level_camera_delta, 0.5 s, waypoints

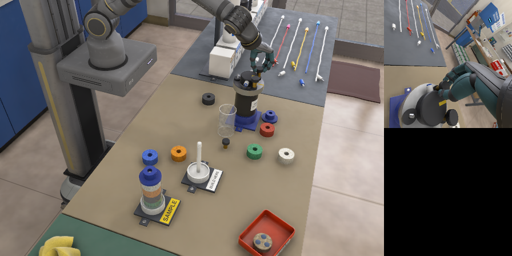R 231 629 1017, -1 100 0, 95 1 32, 18, tips 12 23 104, 18 55 105, 3 53 105. Base. Camera 830, 1 66 75, 100 -1 0

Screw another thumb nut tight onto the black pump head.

R499500501499636501485t502514497i499492498m500496499 B500501500
